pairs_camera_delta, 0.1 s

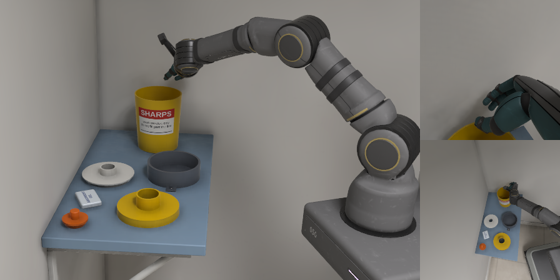R -101 -171 1592, -62 35 70, 65 -27 71, 22, tips 13 22 104, 18 56 105, 3 56 105. Base. Camera 652, 4 -92 -39

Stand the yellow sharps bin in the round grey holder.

position x=+0 y=+26 z=+13 rotation rx=-0.1 ry=+0.0 rz=+0.0 grip=-9 thumb thumb_x=+0 thumb_y=+4 thumb_z=+0 index index_x=+0 index_y=-6 index_z=+0 middle middle_x=+0 middle_y=-5 middle_z=+0
